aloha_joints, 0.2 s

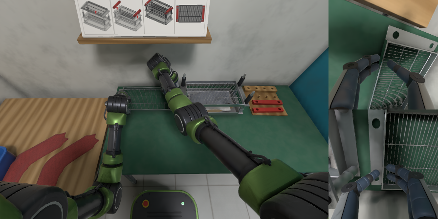R joints -23 53 43 -40 -104 -82, 708 -34 833, 0 0 -100, -14 99 0, 15, tips 0 -17 145, 12 15 146, -12 15 146. L joints -5 5 116 -13 -67 -167, 588 212 832, 26 5 -97, 95 16 26, 16, tips 0 17 145, 12 -16 147, -12 -16 147. Torso joints 514. Base. Head 0 55. Camera 107 1 1509, 57 0 -82, 0 -100 0
[-0.081, 0.083, 2.031, -0.225, -1.175, -2.909, 0.13, 0.000, 0.017, 0.145, 0.012, -0.016, 0.147, -0.012, -0.016, 0.147, -0.396, 0.922, 0.752, -0.699, -1.808, -1.439, 0.12, 0.000, -0.017, 0.145, 0.012, 0.015, 0.146, -0.012, 0.015, 0.146, 0.514, 0.000, 0.000, 0.000, -0.001, 0.959]

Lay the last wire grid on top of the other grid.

[-0.080, 0.078, 2.023, -0.225, -1.160, -2.907, 0.13, 0.000, 0.018, 0.146, 0.012, -0.016, 0.147, -0.012, -0.016, 0.147, -0.395, 0.917, 0.744, -0.697, -1.798, -1.432, 0.13, 0.000, -0.017, 0.145, 0.012, 0.016, 0.146, -0.012, 0.017, 0.146, 0.514, 0.000, 0.000, 0.000, -0.001, 0.958]
